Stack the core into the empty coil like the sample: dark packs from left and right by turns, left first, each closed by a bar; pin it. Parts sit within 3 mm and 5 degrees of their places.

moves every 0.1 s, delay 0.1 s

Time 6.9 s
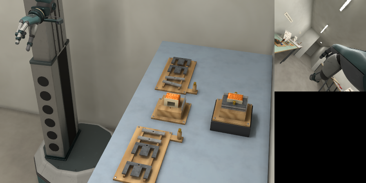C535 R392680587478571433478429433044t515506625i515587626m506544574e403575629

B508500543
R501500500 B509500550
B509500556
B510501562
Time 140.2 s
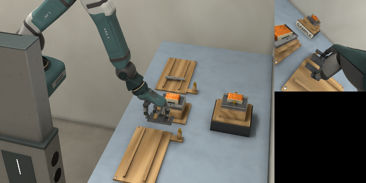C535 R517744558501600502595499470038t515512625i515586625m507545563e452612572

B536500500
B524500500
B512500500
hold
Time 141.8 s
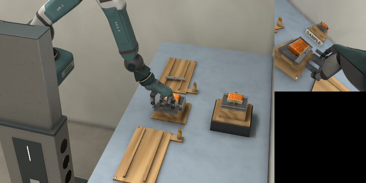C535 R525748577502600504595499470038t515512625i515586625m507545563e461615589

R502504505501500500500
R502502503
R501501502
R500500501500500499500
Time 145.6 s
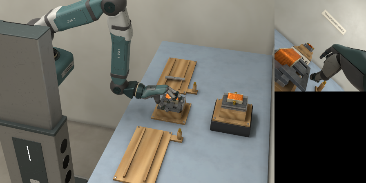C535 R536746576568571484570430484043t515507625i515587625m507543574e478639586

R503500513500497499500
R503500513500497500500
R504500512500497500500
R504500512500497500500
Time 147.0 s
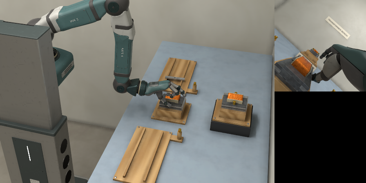C535 R539746586570571489570429490044t513506624i515587625m507543574e479640592

R494480494500502500500t505499500
R492467500498500501500t504500500
R492462512495497503500t499506500i500494500
R497474533489491505500t497512500i500488500
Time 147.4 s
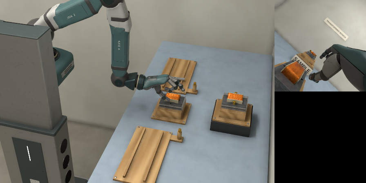C535 R537736586569571488571430491044t518506624i515587625m507543574e475632592

R502492552484485507500t497512500i500488500
R505504562481482507500t499511500i501488500
R506506565480481507500t500509500i501495500
R505506565480480506500t500508500i500495500
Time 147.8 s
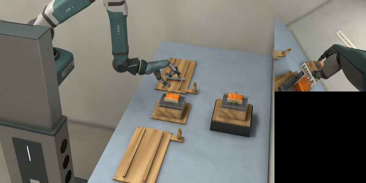C535 R538733606565575485576439522024t515519624i515573625m507543574e469623602

R504506565480480505500t500500499i500496500
R504507565480480503500t501505499i501489498m500500498
R504508566480480503500t500502500i500497500m499500500
R504508567481479502500t501509499i501493498m500500498
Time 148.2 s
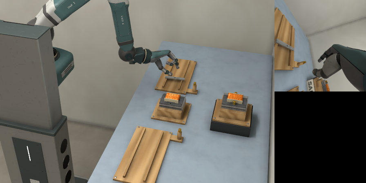C535 R540736632565574481568456559015t515524624i516565625m507543573e467622616

R504507566481479501500t500500501i500502500m500500501
R503507566480479500500i499504501
R503507565481480500500
R503507563482480499500i499503501
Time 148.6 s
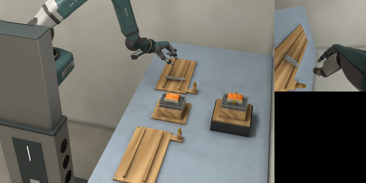C535 R543738658569569480547478586014t516526625i516567625m506543574e465623628

R503507558483482498500
R501506546487486498500
R500503533492490499500
R499501518496495500500
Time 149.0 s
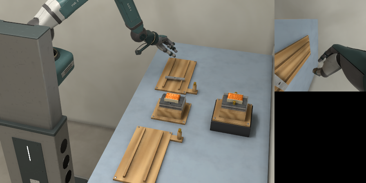C535 R545741680575563482524499597015t515525625i515568626m506543574e464628639

R499500508
hold
hold
B499500500
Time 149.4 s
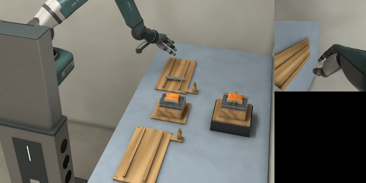C535 R545741682575563482523500597015t515525625i515568626m506543574e463628640

B490500500
B475500500
B460500500
B452500500
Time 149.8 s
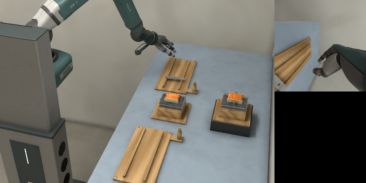C535 R543741677575564482523500597015t515525625i515568626m506543574e462628636

B453500500
B463500500
B479500500
hold
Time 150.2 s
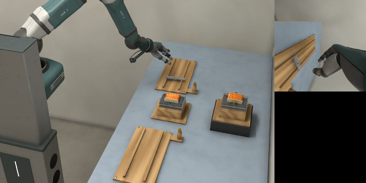C535 R537741658575563483523499597015t515525625i515568626m506543574e456628617

hold
hold
hold
hold
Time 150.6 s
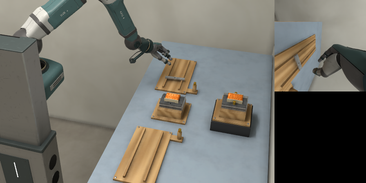C535 R537741659575563482523500597015t515525625i515568626m506543574e456628617

hold
R500502501
R501512500
R502523500
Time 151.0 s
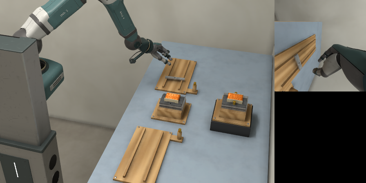C535 R537742659575563482523500597015t515525625i515568626m506543574e456629617

R503527500
R502523500
R501515500
R500509500500500501500
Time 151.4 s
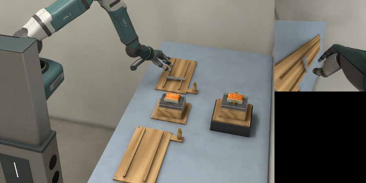C535 R539752659575563482523500597015t515525625i515568626m506543574e460637619

R500505501
hold
R500501500
hold
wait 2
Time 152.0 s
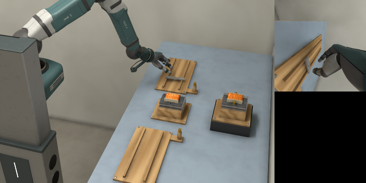C535 R539754659575564482523500597015t515525625i515568626m506543574e461638620

R501509499
R503518499501501499500
R503521499
R502518500
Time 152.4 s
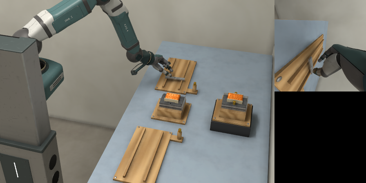C535 R539758659575564482524499597015t515525625i515568626m506543574e462642620

R500514500
R500511500
R500506500
hold
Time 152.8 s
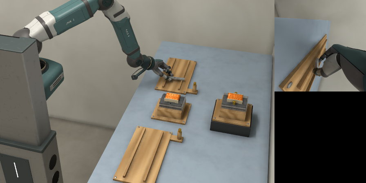C535 R540764659575564482524499597015t515525625i515568626m506543574e464648621

hold
Rt500507500i500494500
hold
R500500500i500494500
Rt500506500i501493500
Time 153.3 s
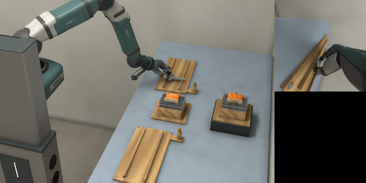C535 R540764659575564482524499597007t515531625i515563626m506543574e464648621

Rt500505500i501494500
Rt499501499i500497499
Rt501510496i502489496m500500499
Rt502520492i503481492m500500497
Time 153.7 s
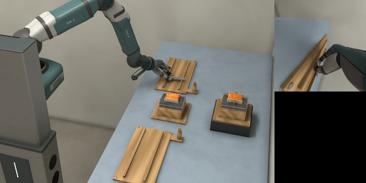C535 R540764659575564482524499597004t515532625i516560626m506543574e464648621

Rt503527489i505475489
Rm500500497
Rm500500497
Rm500500497
Rm500500497
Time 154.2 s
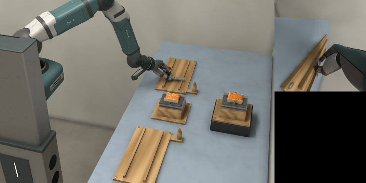C535 R540764659575564482524499597002t516534624i516559625m507544569e464648621

R500498500
R500490502m500500497
R501480505
R502469512502499499500
R503464517503499498500m500500497
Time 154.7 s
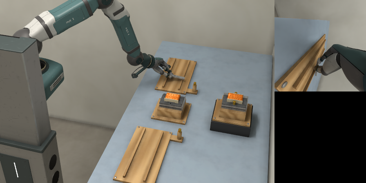C535 R540760660575564482524499597002t516534624i516559625m507544566e463645621

R503467517503499498500
R503476513503499499500
R501487508m500501499
hold
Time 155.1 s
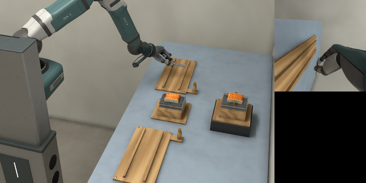C535 R541747667577563486522494597002t516534624i516559625m507544563e459636621

hold
hold
B497500500
B487500500
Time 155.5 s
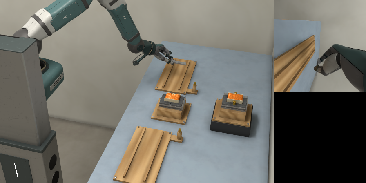C535 R541746667577563486522494597002t516534624i516559625m507545563e459636621

B473500500
B459500500
B448500500
B440500500
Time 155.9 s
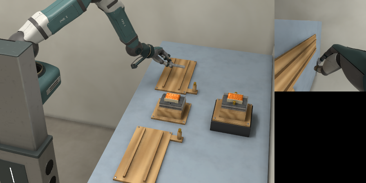C535 R538746658577563486522494597002t516534624i516559625m507545563e456636612

R500499500 B437500500
B437500500
B441500500
B449500500
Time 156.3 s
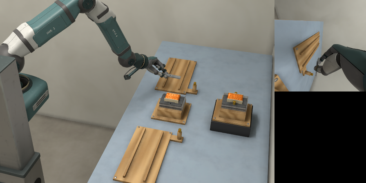C535 R530746633577563486522494597002t516534624i516559625m507545563e448636587

B460500500
B473500500
B488500500
hold
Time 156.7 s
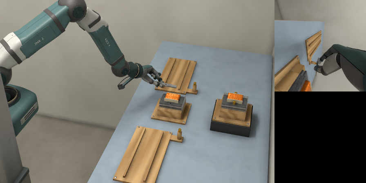C535 R525746616577563487522494597002t516534624i516559625m507545563e442636571

hold
hold
hold
hold
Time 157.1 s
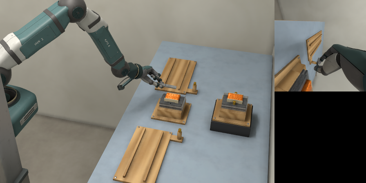C535 R525746617577563486522494597002t516534624i516559625m507545563e442636570

hold
hold
hold
R499505491498500500500
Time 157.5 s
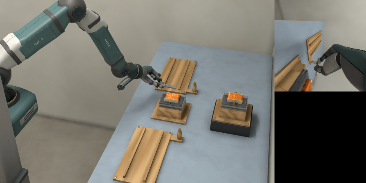C535 R525746616577563486522494597002t516534624i516559625m507545563e442636570

R498511483496500500500
R498513483496500500500
R498512489
R499510495
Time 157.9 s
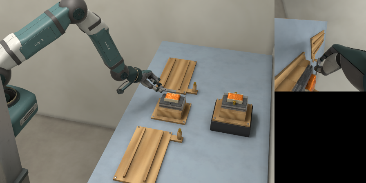C535 R524750611577562484522498597002t516534624i516559625m507545563e443637569

R500507498500500499500
R501504499
R500503499500500500500
R500501499
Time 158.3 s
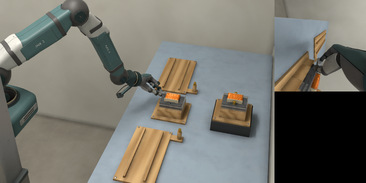C535 R524753610577561483523498597002t516534624i516559625m507545563e445640569

hold
hold
Rt501513496i502487495
Rt499500500i500499500
Rt500498500i500502500
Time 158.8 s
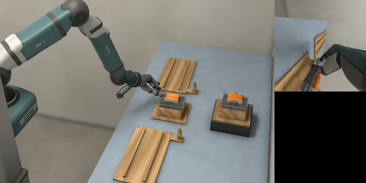C535 R524753610577561483523498597003t516534624i516559625m507545563e445640569

Rt500496500i499504500
Rt500490500i500510500m500500502
Rt500489500i500510499m500499505
Rt499489500i500506500m500499504
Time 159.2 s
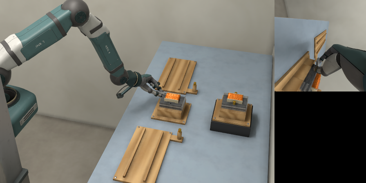C535 R524753610577561483523498597009t516530624i515564626m507545563e445640569

Rt499492500m500499507
Rm499500506
Rt498497500m499500506
R499495501m500500502
